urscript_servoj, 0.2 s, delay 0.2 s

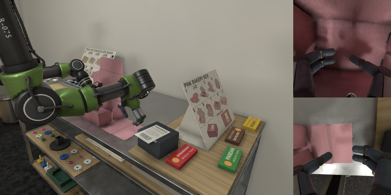R joints 9 2 94 49 -94 80, 508 -182 63, 17 14 -98, 4 -99 -14, 44, tips 0 -31 130, 12 30 131, -12 30 131. L joints -10 -1 95 38 -77 93, 495 90 36, 20 1 -98, 2 -100 0, 30, tips 0 24 129, 12 -23 130, -12 -23 131. Torso joints 716. Base. Camera -11 -745 463, 69 63 -35, 68 -73 2
servoj([0.1587, 0.0364, 1.6366, 0.8541, -1.6481, 1.4026]) # right
rq_move(166) # right
set_thumb([0.000, -0.031, 0.130]) # right
set_index([0.012, 0.030, 0.131]) # right
set_middle([-0.012, 0.030, 0.131]) # right
servoj([-0.1670, -0.0261, 1.6585, 0.6638, -1.3452, 1.6230]) # left
rq_move(194) # left
set_thumb([0.000, 0.024, 0.129]) # left
set_index([0.012, -0.023, 0.130]) # left
set_middle([-0.012, -0.023, 0.131]) # left
set_torso([0.716])
set_base([0.000, 0.000, 0.0000])

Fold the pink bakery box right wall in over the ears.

set_thumb([0.000, -0.032, 0.130]) # right
servoj([-0.1652, -0.0213, 1.5571, 0.6845, -1.2674, 1.5564]) # left
set_index([0.012, -0.022, 0.130]) # left
set_middle([-0.012, -0.023, 0.130]) # left
set_base([0.000, 0.000, 0.0001])
